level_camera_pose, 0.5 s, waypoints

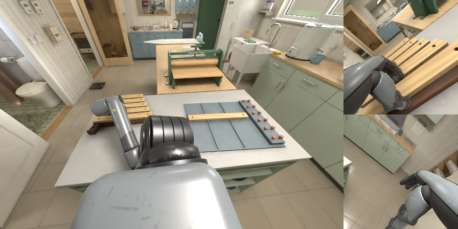R 540 248 -85, 0 100 0, 99 0 12, 96, tips 17 -13 122, 29 106 123, 6 107 125, -18 107 121. L -316 528 522, 1 99 11, 11 11 -99, 47, tips 17 -15 124, 26 -79 125, 6 -79 125, -13 -42 58. Base. Head 83 45. Camera 587, 0 70 71, 100 0 0
R635562229500600500599500512096t500500500i500500500m500500500r500500500 L421632381501599511511511401047t500500500i500500500m500500500r500500500 B500500500 E500500

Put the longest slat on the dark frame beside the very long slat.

L421631381501599511511511401049t500501500m500499499r500501507
